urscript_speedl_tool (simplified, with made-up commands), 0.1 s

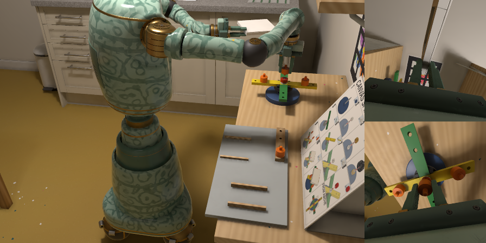R 383 747 1402, -1 100 0, 95 1 -32, 28. L 250 695 1688, 100 3 -4, 3 -100 1, 15. Base. Camera 870, -3 57 82, 100 5 0

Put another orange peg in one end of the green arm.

right: speedl(in_tool([0.211, -0.020, 0.006, 0.00, 0.00, 0.00]), a=5)
right: rq_move(213)
left: speedl(in_tool([0.000, 0.000, 0.000, 0.00, 0.00, 0.00]), a=5)
left: rq_move(238)
set_base([0.000, 0.000, 0.00])
